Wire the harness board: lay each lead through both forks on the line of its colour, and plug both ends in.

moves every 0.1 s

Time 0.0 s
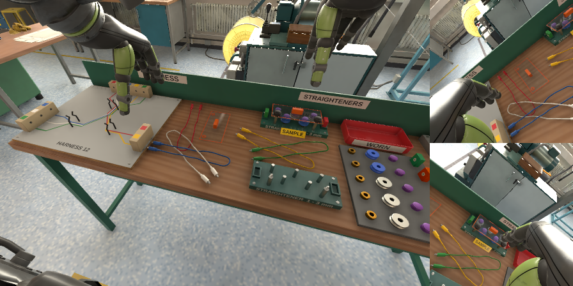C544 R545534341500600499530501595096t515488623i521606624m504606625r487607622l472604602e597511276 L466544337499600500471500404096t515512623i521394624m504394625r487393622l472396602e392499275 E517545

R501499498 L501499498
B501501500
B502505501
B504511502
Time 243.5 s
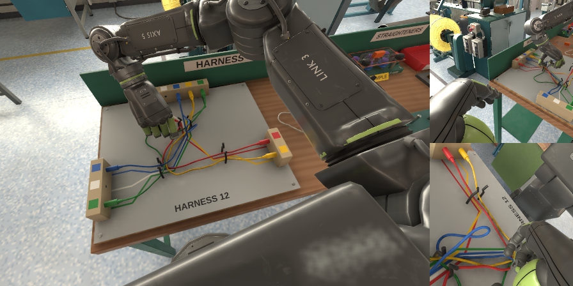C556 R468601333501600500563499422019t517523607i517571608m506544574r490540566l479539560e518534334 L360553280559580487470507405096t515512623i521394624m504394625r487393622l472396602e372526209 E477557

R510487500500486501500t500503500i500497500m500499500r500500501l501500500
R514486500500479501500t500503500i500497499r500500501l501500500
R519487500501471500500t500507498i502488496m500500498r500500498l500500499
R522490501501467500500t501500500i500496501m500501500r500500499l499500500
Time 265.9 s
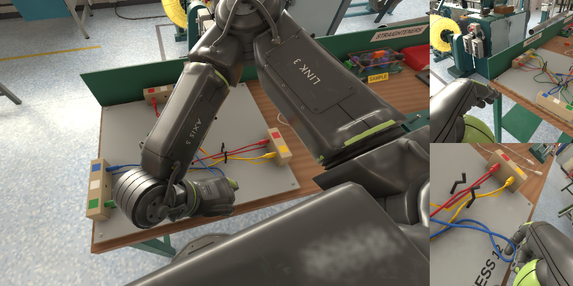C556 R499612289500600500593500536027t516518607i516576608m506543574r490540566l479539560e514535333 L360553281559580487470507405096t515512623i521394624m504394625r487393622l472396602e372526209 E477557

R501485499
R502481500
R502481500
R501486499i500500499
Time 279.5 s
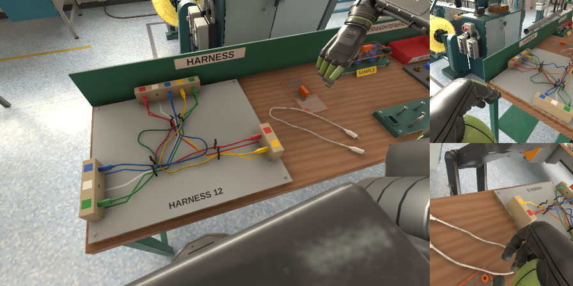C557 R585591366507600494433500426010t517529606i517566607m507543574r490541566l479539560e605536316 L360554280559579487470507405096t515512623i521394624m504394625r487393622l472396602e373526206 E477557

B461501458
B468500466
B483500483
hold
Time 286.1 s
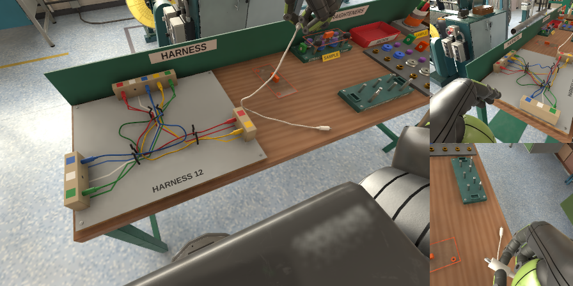C556 R543551363485594532592525471000t518536606i518557608m507545563r490543556l478542551e590507318 L359554280559580487470507405096t515512623i521394624m504394625r487393622l472396602e371526209 E477557

R478475490504465499500e502492492
R478476489504465499500e503493492
R478477488504464499500
R476482483502465500500
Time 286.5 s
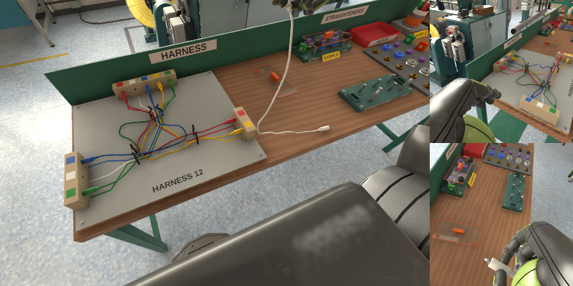C556 R532540358470592525594524524000t518536606i518557608m507545563r490543556l478542551e591504314 L359554281559580487470507405096t515512623i521394624m504394625r487393622l472396602e371526209 E477557

R472488476501465500500
R467496467500464499500
R463503460499464497500e495494499
R461507456499464497500e490491500
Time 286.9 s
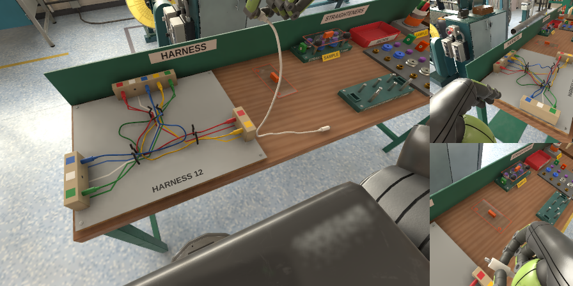C556 R516540343464593506568522570000t518536606i518557608m507545563r490543556l478542551e591503313 L359553281559580487470507405096t515512623i521394624m504394625r487393622l472396602e371526210 E477557

R460508454498464497500t502521486i505478482e487490502
R460510454498465496500e481490505
R459513456499466497500e476491508
R459521462500470497500e471492511
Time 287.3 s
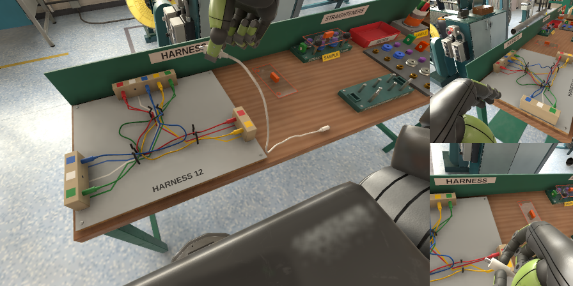C556 R498545323471595488526520595000t518536606i519557608m507545563r490543556l478542551e583498315 L359554281559580487470507405096t515512623i521394624m504394625r487393622l472396602e371526210 E477557

R460528468500474498500e465493513
R460536474500478498500
R460542479501481499500
R462546486502483500500
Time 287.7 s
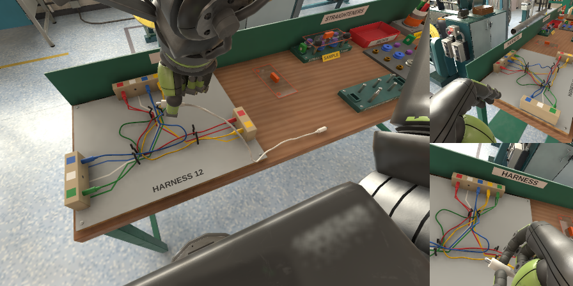C556 R483559313479596482497518598000t518536606i519557608m507545563r490543556l478542551e565497322 L359554281559580487470507405096t515512623i521394624m504394625r487393622l472396602e372526210 E477557

R465548492502485501500e454513517
R469550502503487502500e460519517
R473550511503489503500e467526518
R477546517503492504500
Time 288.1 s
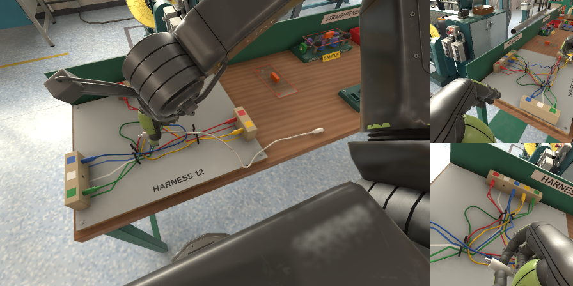C556 R467583314482597482474513596000t518536606i519557608m507545563r490543556l478542551e548504330 L360553281559580487470507405096t515512623i521394624m504394625r487393622l472396602e372526209 E477557

R482540519504494505500
R489528516503496504500
R494518510502498503500
R498508505
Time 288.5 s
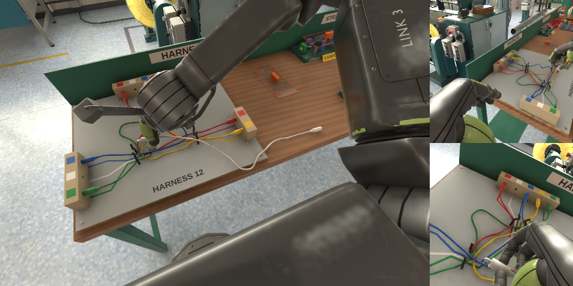C556 R462594319479596484468509594000t518536606i519557608m507545563r490543556l478542551e543514335 L360553281559580487470507405096t515512623i521394624m504394625r487393622l472396602e372526209 E477557

hold
hold
hold
hold
hold
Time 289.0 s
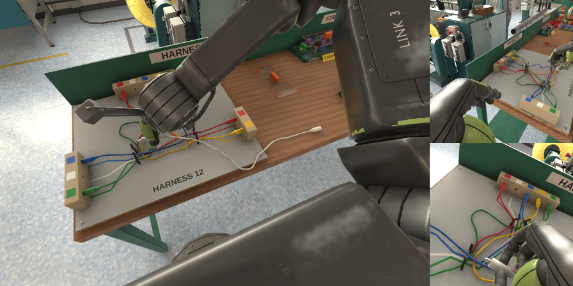C556 R462595319478596484468508594000t518536606i519557608m507545563r490543556l478542551e543515335 L360553281559580487470507405096t515512623i521394624m504394625r487393622l472396602e372526209 E477557

Rt502521487i505478481
R502499500
hold
hold
R501499500
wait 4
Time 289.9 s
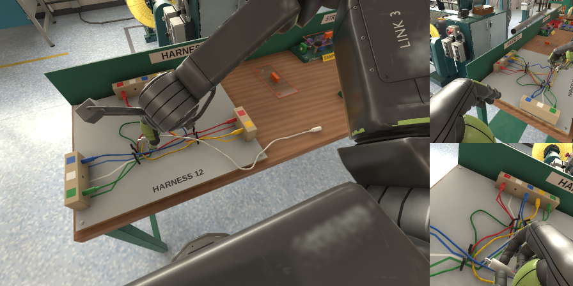C556 R462595320478596484468508595000t518536606i519557608m507545563r490543556l478542551e543515335 L360553281559580487470507405096t515512623i521394624m504394625r487393622l472396602e372526209 E477557

R497503501501498500500
R490508503501497500500
R480512503502497500500
R473513501502497500500
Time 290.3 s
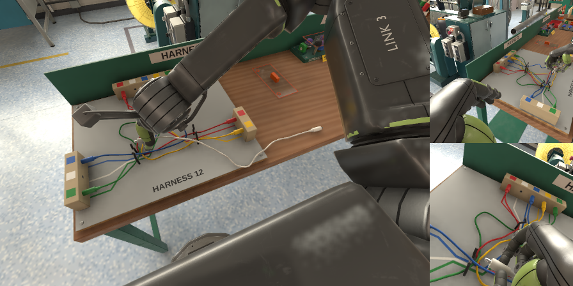C556 R457598321479597485465507593000t518536606i519557608m507545563r490543556l478542551e538517336 L360553281559580487470507405096t515512623i521394624m504394625r487393622l472396602e372526209 E477557

R469513497502498500500
R469512493501499500500
R473509491e467507492
R477507491
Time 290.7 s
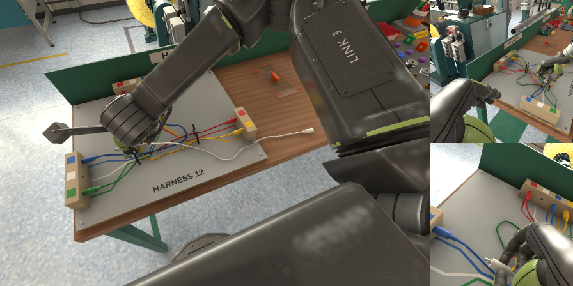C556 R445603319480597486463506593000t518536606i519557608m507545563r490543556l478542551e524522334 L360554281559580487470507405096t515512623i521394624m504394625r487393622l472396602e372526209 E477557

R481506492
R483507492500500500500
R486507492
R487508491500500499500e484516497
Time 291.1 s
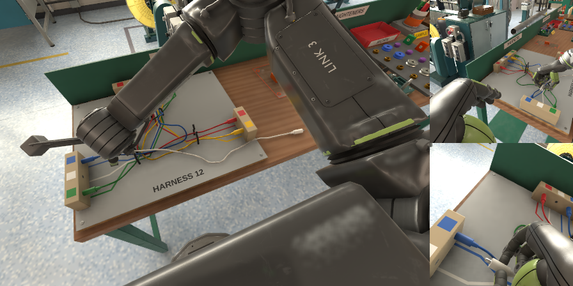C556 R436607316481597486463506593000t518536606i519557608m507545563r490543556l478542551e515525331 L360553281559580487470507405096t515512623i521394624m504394625r487393622l472396602e372526209 E477557

R489507490500500497500e485521498
R491506488500500495500t502520488e483522496
R493504486500500492500e481518493
R495501486500500490500e481514491
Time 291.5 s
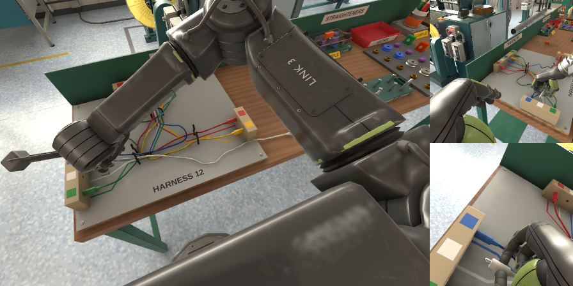C556 R431611311489598486464509593000t517536606i519557608m507545563r490543556l478542551e508534330 L360554281559580487470507405096t515512623i521394624m504394625r487393622l472396602e372526209 E477557

R497499489500500491500e483512491
R500499492500500494500e489509494
R501499495500500497500e493505496
Re498502499
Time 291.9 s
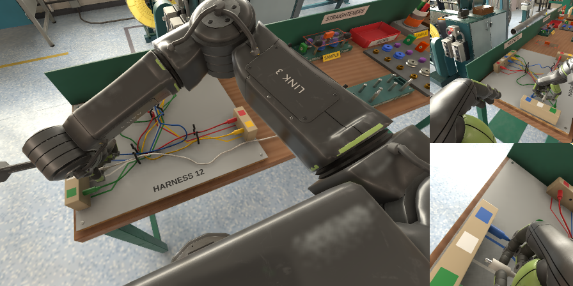C556 R430611307499599486465513593000t517536606i519557608m507545563r490543556l478542551e504537327 L360553281559580487470507405096t515512623i521394624m504394625r487393622l472396602e372526209 E477557

hold
hold
hold
hold
R499499499500499502500e499506500
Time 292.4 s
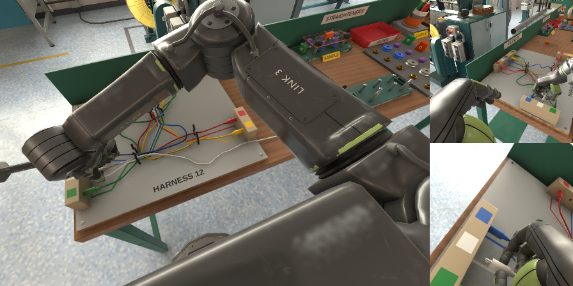C556 R430611307499599486465513593000t517536606i519557608m507545563r490543556l478542551e504537327 L360554281559580487470507405096t515512623i521394624m504394625r487393622l472396602e372526209 E477557

R497500499499499504500e501511502
R495502498498499506500e505515505
R493501497497499507500e504515504
R492501496e499513500
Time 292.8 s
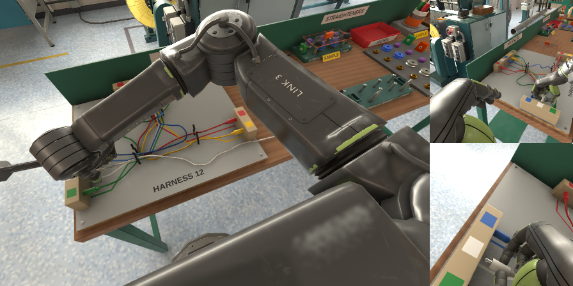C556 R427612306491598483462512592000t517536606i519557608m507545563r490543556l478542551e506543329 L360553281559580488470507405096t515512623i521394624m504394625r487393622l472396602e372526209 E477557

R493500496499501502500e494513497
R492499495500504501500e490512494
R491499494500506501500t503520489i506478480e489511492
R491500493500507501500e488512491
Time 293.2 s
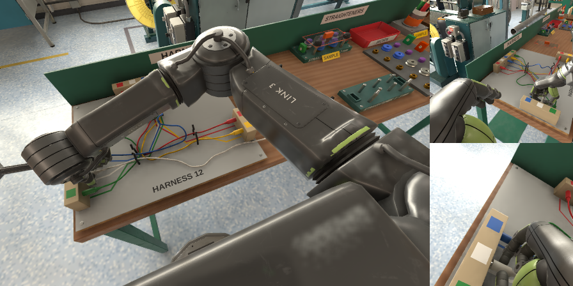C556 R424612305489598483467512594000t515536605i519557608m507545563r490543556l478542551e503548328 L360554281559580487470507405096t515512623i521394624m504394625r487393622l472396602e371526209 E477557

R489499492500507500500e486512489
R489499491500506500500e488511490
R491499492499504500500t507522485i505479484e489509491
R492499494499502501500
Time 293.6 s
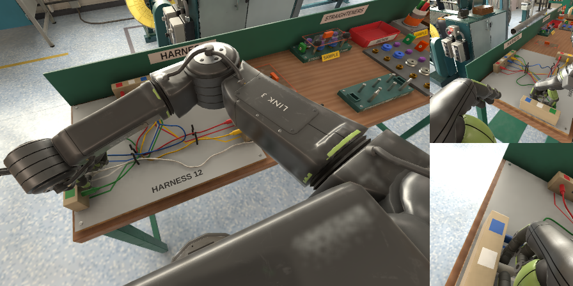C556 R422612304488598485476512596000t512537605i518557608m507545563r490543556l478542551e499552325 L359553280559580487470507405096t515512623i521394624m504394625r487393622l472396602e371526209 E477557

hold
hold
hold
R493499495500498500500t507516491i504483489e497504497
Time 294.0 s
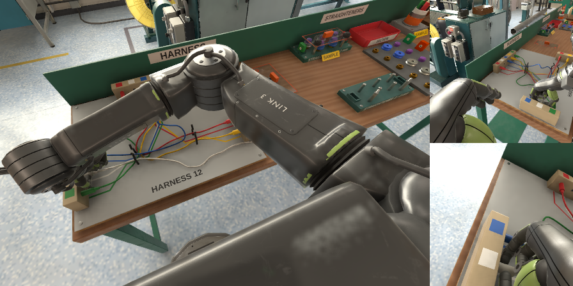C556 R421612304487598485477512597000t512537604i518557608m507545563r490543556l478542551e498553324 L359553280559580487470507405096t515512623i521394624m504394625r487393622l472396602e371526209 E477557

R494498496500497500500t502506497i501493497e497507497
R496498497500496500500t500499500i500501500e501507500
R498499499500495500500t501497501i500503500e504507502
R502497501500495500500t501495502i499505500e507508504
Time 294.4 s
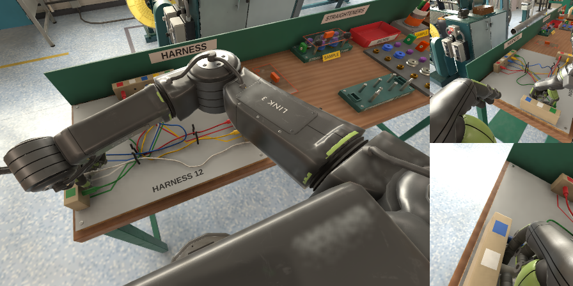C556 R421612304488598484473512595001t510536605i518559608m507545563r490543556l478542551e501556325 L359554281559580487470507405096t515512623i521394624m504394625r487393622l472396602e372526210 E477557

R506493504500496500500t504492502i499507500m500499505r500498504l501498502e509504506
R513484507500500500500t505493501i499508500m500499506r500499503l501497503e509496507
R520473508500506500500t505497500m500500507r500498507l500499504
R529468508500515500500i500502500m500500506r500499504l500499503
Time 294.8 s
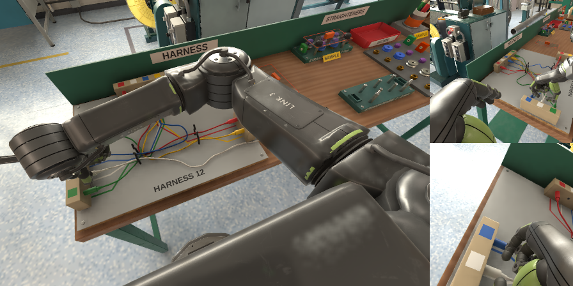C556 R426605307487598484474512596013t515528606i517567608m507544569r490542560l479539554e506555329 L360554281559580487470507405096t515512623i521394624m504394625r487393622l472396602e372526209 E477557

R536468509501523500500t502501500i500498500m500500505e509471508
R543475511501530500500r500500502l500500502e511458507
R548485513501535499500m500500502l500500502e511465505
R551493514501537499500r500500502e513469504
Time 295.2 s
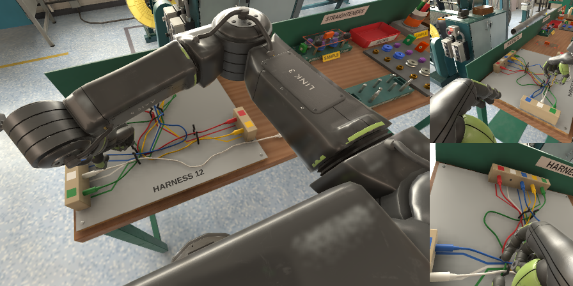C556 R443595312482598492515511598011t517529606i517565608m507544573r490541563l478539557e512541333 L360554281559580488470507405096t515512623i521394624m504394625r487393622l472396602e372526209 E477557

R553498515501538499500r500500502l501500502e515464502
R553499515502538498500e514458498
R552499514501537498500r500499501l501500502e516456495
R553499515501538498500r500499501l500500501e519461495
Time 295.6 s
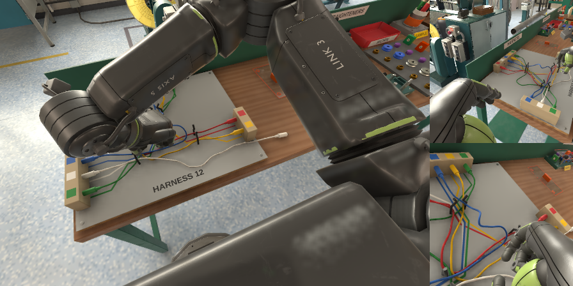C556 R466594319482598505566508575010t517529606i517565608m507544574r490541565l479539559e519524332 L360553281559580487470507405096t515512623i521394624m504394625r487393622l472396602e372526209 E477557

R553499516501538498500e523479501
R551499516500538498500e527494507
R551500516500538498500e530492506
R552500516500537498500e533488503
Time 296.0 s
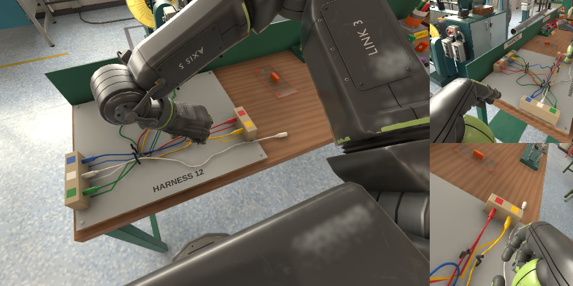C556 R486594325489598514594506534010t517529606i517565608m507544574r490540566l479539559e532517334 L360553281559580488470507405096t515512623i521394624m504394625r487393622l472396602e372526209 E477557

R551499516500537498500e537492503
R550499516500537498500
R551499516500537498500
R551500517500537498500
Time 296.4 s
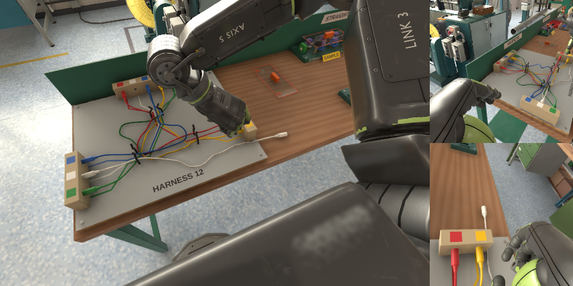C556 R511594333502599517596503471010t517529606i517565608m507544574r490540566l479539559e551516336 L360553281559580488470507405096t515512623i521394624m504394625r487393622l472396602e372526209 E477557

R551502517499537499500
R552508517499537499500
R551515516499536499500
R545520514499532499500
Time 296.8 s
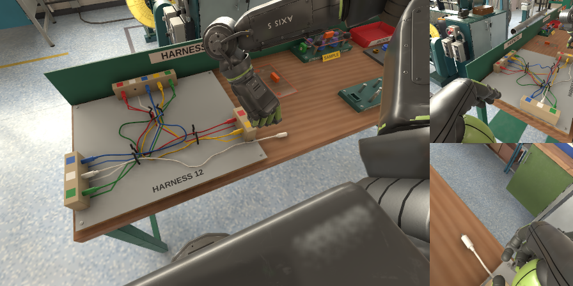C556 R533598340512599512566501425010t517529606i517565608m507544574r490540566l479539559e573522334 L359553280559580488470507405096t515512623i521394624m504394625r487393622l472396602e372526209 E477557

R538521512499527499500
R528517509500519499500
R517511505500511499500
R508505502500505499500
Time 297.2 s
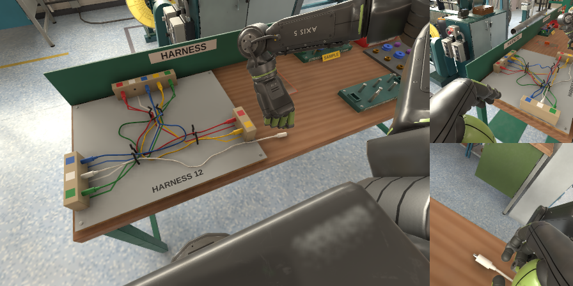C556 R545606343516599506540499408010t517529606i517565608m507544574r490540566l479539559e583528331 L359553280559580487470507405096t515512623i521394624m504394625r487393622l472396602e371526209 E477557

hold
hold
hold
hold
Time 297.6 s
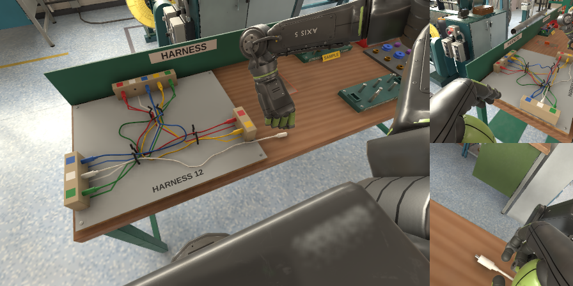C556 R546606344517598506539499408010t517529606i517565608m507544574r490540566l479539559e583529332 L359553280559580487470507405096t515512623i521394624m504394625r487393622l472396602e371526209 E477557

hold
R501502498501502501500
R501506497501504501500
R501510495500506500500
R501511494500507500500e505510500
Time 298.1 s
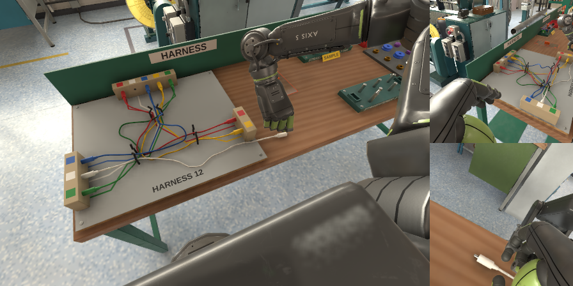C556 R546608343516598506535500406010t517529606i517565608m507544574r490540566l479539559e584530332 L359553280559580487470507405096t515512623i521394624m504394625r487393622l472396602e371526209 E477557

R501510495501506501500e507512499
R502508496501505501500e506510499
R501504497e502506500
hold
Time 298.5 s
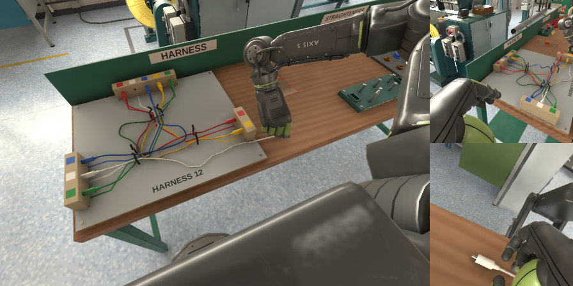C556 R546612341516598505527501404010t517529606i517565608m507544574r490540566l479539559e586534331 L359553280559580487470507405096t515512623i521394624m504394625r487393622l472396602e371526209 E477557

hold
hold
R505503498499500502500
R510507497498500504500
